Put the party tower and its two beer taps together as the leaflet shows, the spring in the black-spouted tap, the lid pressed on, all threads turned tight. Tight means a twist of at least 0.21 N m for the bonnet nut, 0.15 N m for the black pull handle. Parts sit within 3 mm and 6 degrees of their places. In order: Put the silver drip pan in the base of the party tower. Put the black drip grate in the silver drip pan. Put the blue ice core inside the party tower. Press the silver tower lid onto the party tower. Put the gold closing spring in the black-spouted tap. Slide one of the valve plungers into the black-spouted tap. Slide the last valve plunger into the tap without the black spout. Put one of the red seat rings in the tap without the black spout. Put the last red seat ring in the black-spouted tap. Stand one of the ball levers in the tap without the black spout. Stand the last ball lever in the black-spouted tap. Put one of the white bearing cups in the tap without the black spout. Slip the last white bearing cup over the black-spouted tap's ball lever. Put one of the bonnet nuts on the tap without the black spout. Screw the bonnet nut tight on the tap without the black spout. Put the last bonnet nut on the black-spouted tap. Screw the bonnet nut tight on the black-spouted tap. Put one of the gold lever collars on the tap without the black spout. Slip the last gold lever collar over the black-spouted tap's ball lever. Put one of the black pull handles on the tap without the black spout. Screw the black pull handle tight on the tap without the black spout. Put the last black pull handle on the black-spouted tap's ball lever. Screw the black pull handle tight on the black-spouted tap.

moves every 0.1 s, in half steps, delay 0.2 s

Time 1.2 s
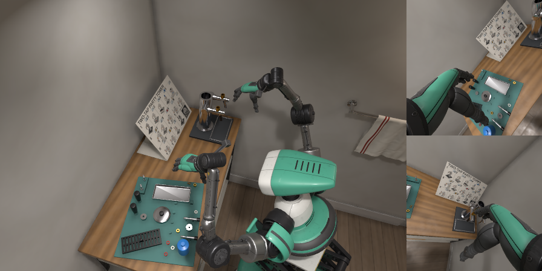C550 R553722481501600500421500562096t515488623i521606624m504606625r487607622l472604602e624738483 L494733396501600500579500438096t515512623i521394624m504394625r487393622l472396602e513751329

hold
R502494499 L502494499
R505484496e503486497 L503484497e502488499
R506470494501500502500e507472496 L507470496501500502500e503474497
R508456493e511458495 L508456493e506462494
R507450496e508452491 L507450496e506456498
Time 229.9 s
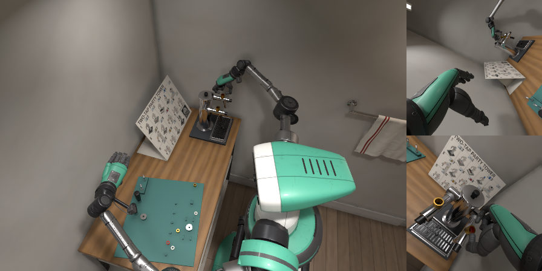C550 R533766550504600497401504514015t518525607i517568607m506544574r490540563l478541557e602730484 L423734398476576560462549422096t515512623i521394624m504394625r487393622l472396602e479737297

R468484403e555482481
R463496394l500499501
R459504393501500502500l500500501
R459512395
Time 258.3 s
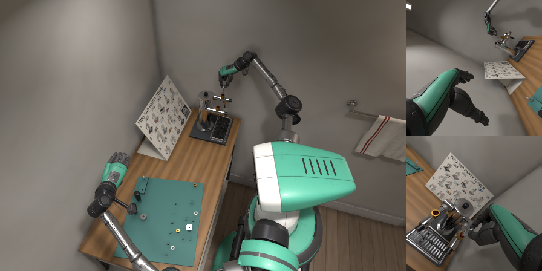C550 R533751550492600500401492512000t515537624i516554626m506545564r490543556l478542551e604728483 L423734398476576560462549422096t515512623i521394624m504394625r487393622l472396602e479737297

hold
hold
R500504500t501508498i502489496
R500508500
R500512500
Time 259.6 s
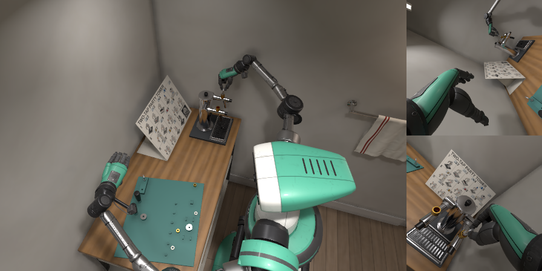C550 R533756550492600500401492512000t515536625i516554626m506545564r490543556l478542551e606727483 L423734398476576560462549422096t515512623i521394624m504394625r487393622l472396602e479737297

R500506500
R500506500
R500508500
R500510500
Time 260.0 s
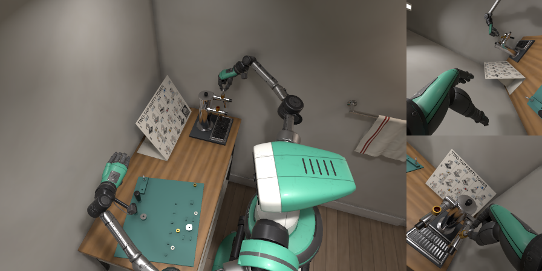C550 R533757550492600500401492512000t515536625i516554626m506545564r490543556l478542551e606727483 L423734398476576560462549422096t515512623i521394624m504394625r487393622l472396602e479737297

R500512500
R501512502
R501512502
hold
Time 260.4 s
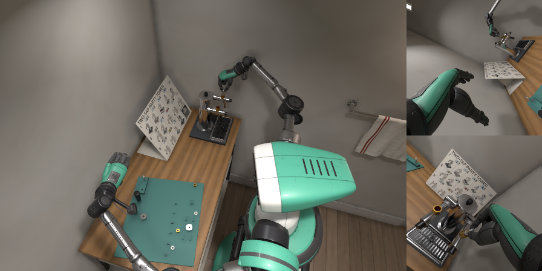C550 R533759550492600500401493511000t515536625i516554626m506545564r490543556l478542551e607727482 L423734397476576560462549422096t515512623i521394624m504394625r487393622l472396602e479737297

hold
hold
hold
Rt502507498i501493498
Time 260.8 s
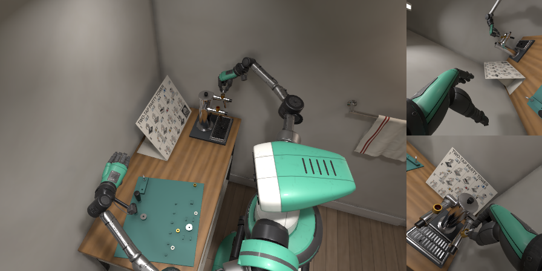C550 R533760550492600499401492512000t515536625i516554626m506545564r490543556l478542551e607727482 L423734398476576560462549422096t515512623i521394624m504394625r487393622l472396602e479737297

Rt500502499i500498499
Rt500499500i500501500
Rt500499500i500501500
Rt500498500i500502500
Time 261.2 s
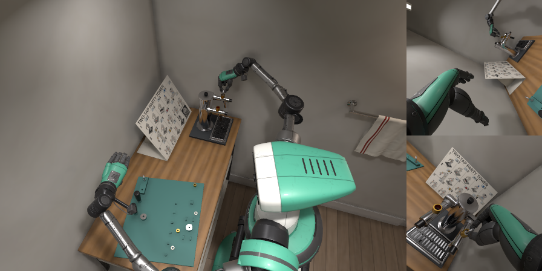C550 R533760550492600499401492512000t515536625i516554626m506545564r490543556l478542551e607727482 L423734398476576560462549422096t515512623i521394624m504394625r487393622l472396602e479737297

Rt500498500i500502500
Rt500495500i499507500m500500502r500499501l500499501
Rt501491500i499512500m500498504r500499504l500500503
Rt501493499m500499503l501498505
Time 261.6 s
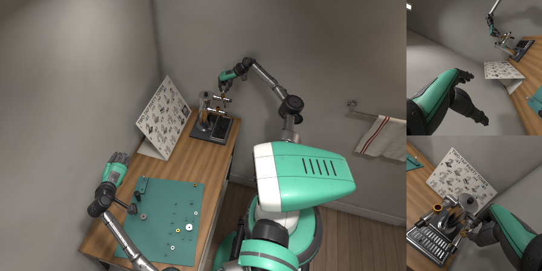C550 R533760550492600500401492512002t515533625i516556626m506545564r490543556l478542551e607727482 L423734398476576560462549422096t515512623i521394624m504394625r487393622l472396602e479737297

Rt500496499m500498505r500499503l500499503
Rm500498504r500499505l501498504
Rm500498504r500499505
Rt500501500i500500499m500500502l501499503
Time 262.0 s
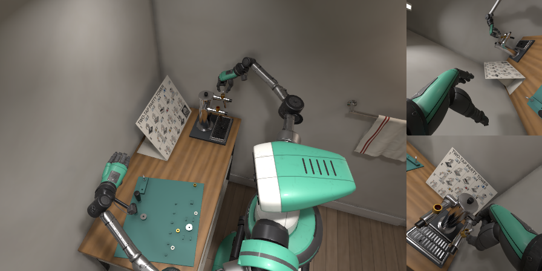C550 R533760550492600500401492512014t515526624i515567626m506543569r490541561l478540556e607727482 L423734398476576560462549422096t515512623i521394624m504394625r487393622l472396602e479737297

Rm500501502r500500502
Rr500500501l500500501
Rm500501502l500500501
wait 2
R499480498i500499500m500501501
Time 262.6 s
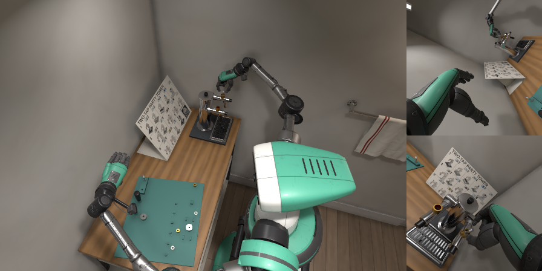C550 R533760550492600500401492512013t515527624i515568625m506542572r490540566l479539559e607727482 L423734398476576560462549422096t515512623i521394624m504394625r487393622l472396602e479737297

R494460494t500504499i500497499m500501500r500500499l500500499
R470456472t500501500i500499500m500501501r500500501l501500500
R446468448500498500500r500500501e501504502
R429486428t500503500i500497500m500500499r500500499l500501499e504504501
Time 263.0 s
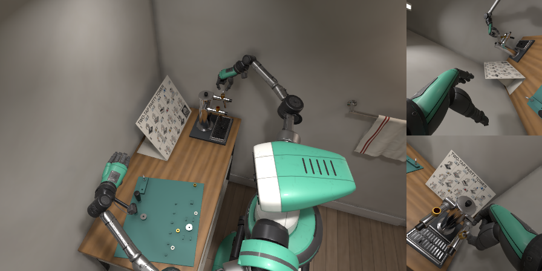C550 R532755549492600500401492512012t515528624i516566625m506543573r490540566l478539559e606727482 L423734398476576560462549422096t515512623i521394624m504394625r487393622l472396602e479737297

R423500419502496499500t501506499i501494499m500500497r500500497l500500497
R422516415501496497500t500499500i499501500m500500501r499500500l500500501
R423524415499496498500t500502500i500498500m500500501r500500501l500500501
R423530415499496498500t499497501i499502501m500500502l500500502
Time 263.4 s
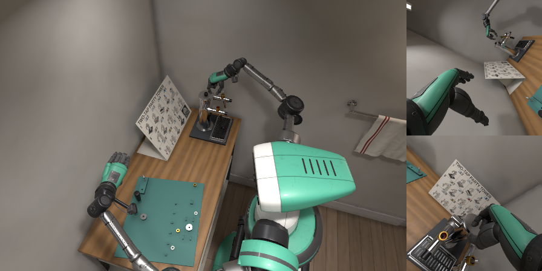C550 R520752537493600500401493510008t515531624i516564625m507544573r490540565l479539558e607728482 L423734398476576560462549422096t515512623i521394624m504394625r487393622l472396602e479737297

R425536414t500501500i500498500
R426538416500496500500t500498501i500501501
R427542418
R429544419499496498500i500501500
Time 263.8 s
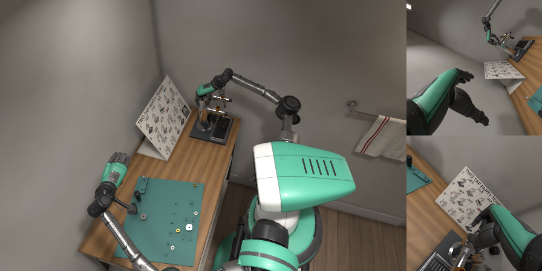C550 R504758519495600500400495508009t515530624i515565625m507544574r490540566l479539560e604729483 L423734398476576560462549422096t515512623i521394624m504394625r487393622l472396602e479737297

R428546417
R428546417499496498500
R429546419500496500500
R429548419500496500500
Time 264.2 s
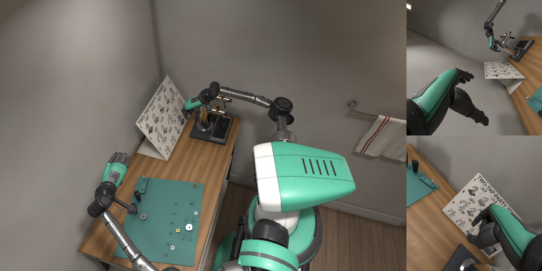C550 R487769500496600500400496505010t515529625i516565625m507544574r490540566l479539560e596733485 L423734398476576560462549422096t515512623i521394624m504394625r487393622l472396602e479737297

R429548419
R429548419502498499500e429530495
R429548419502496499500e428526491
R427546420499496498500
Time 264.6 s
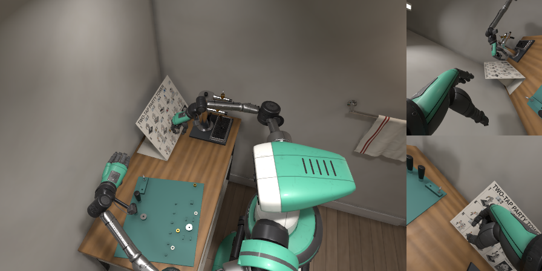C550 R473779484497600499400497503010t515529625i516565625m507544574r490540566l479539560e584739485 L423734398476576560462549422096t515512623i521394624m504394625r487393622l472396602e479737297

R427546420499496498500
R427546420
R427546420502498499500
R426546422500496500500
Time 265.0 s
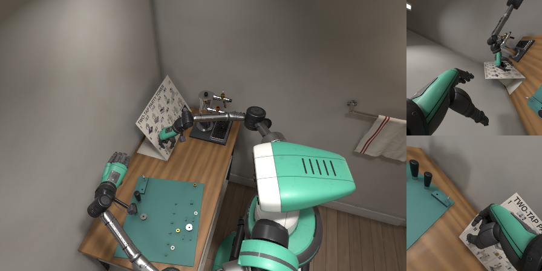C550 R459787469499600499400499500010t515529625i516565625m507544574r490540566l479539560e568745483 L423734398476576560462549422096t515512623i521394624m504394625r487393622l472396602e479737297

R424544423500496500500
R425542427
R431538431502498499500e427512447
R447528451
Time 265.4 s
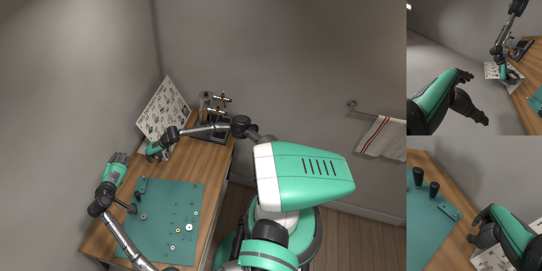C550 R442798451500600499400500497010t515529625i516565625m507544574r490540566l479539560e551752474 L423734398476576560462549422096t515512623i521394624m504394625r487393622l472396602e479737297

R465516469500498500500
R483506484
R491502492
R497500499501500502500
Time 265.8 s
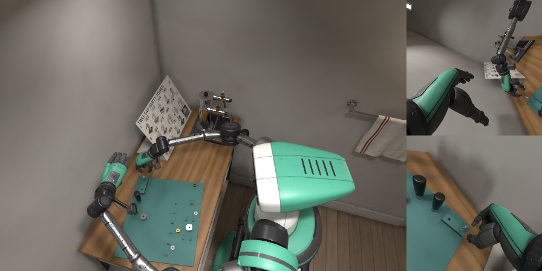C550 R432803442501600500400501496010t515529625i516565625m507544574r490540566l479539560e539754465 L423734398476576560462549422096t515512623i521394624m504394625r487393622l472396602e479737297

hold
hold
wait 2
R491510499
R483522499
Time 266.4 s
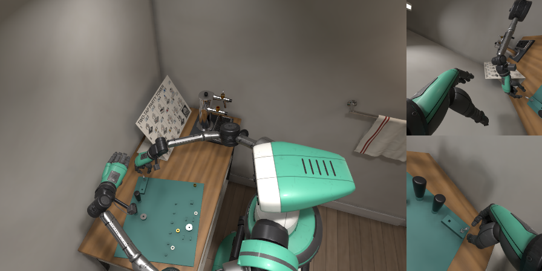C550 R431804441500600500400500496010t515529625i516565625m507544574r490540566l479539560e538754464 L423734398476576560462549422096t515512623i521394624m504394625r487393622l472396602e479737297

R485530498
R491528499
R498524501
R500520500
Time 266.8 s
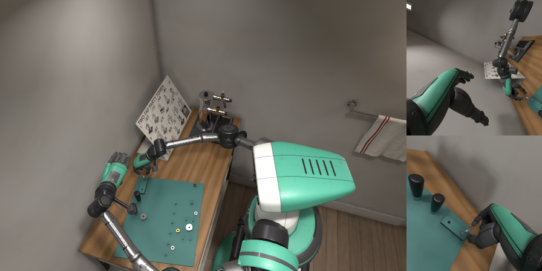C550 R429807441500600500400500496010t515529625i516565625m507544574r490540566l479539560e536755462 L423734398476576560462549422096t515512623i521394624m504394625r487393622l472396602e479737297

R500512500
R500506500
R500502500
hold
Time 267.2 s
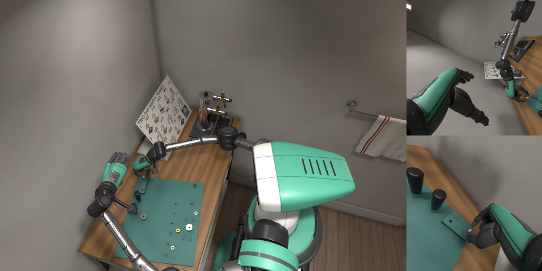C550 R428812441500600500400500496010t515529625i516565625m507544574r490540566l479539560e535757460 L423734398476576560462549422096t515512623i521394624m504394625r487393622l472396602e479737297

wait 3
Rt500506499i500496500
hold
Rt500506500i500496500
Rt500504500i500495500
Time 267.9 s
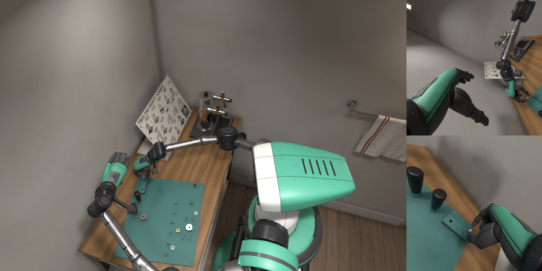C550 R428812441500600500400500496009t515530625i516564625m507544574r490540566l479539560e535757460 L423734398476576560462549422096t515512623i521394624m504394625r487393622l472396602e479737297

Rt500503500
Rt500504500i501495500
Rt500504500i501495500
Rt500502500i501495500
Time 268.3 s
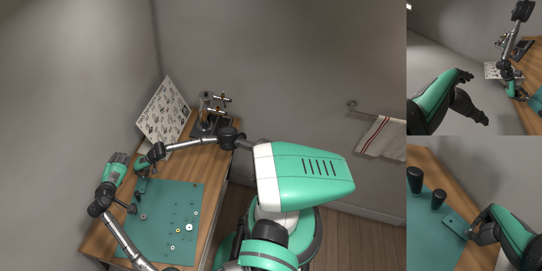C550 R428812441500600500400500496000t515536624i516559625m507544574r490540566l479539560e535757460 L423734398476576560462549422096t515512623i521394624m504394625r487393622l472396602e479737297

Rt500503499i500496499
Rt501508497i501493497m500500497r500500497l501500498
R502494499
R502480499t501510497i502492497m500500497r500500497l501500497
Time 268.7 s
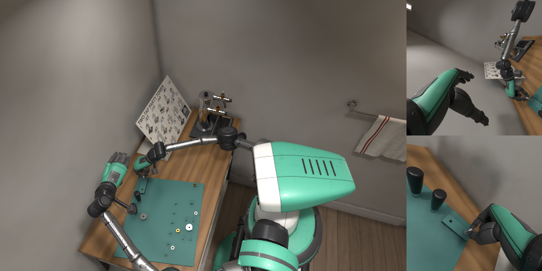C550 R428812441500600500400500496000t515537625i516556626m507544574r490540566l479539560e535757460 L423734398476576560462549422096t515512623i521394624m504394625r487393622l472396602e479737297

R500468500m500500497r500500497l501500497
R499468498t501507498i501492498m500500497r500500497
R499478498t500504499i500495499m500500497r500500497l500500498
Rm500500497r500501498l500501499
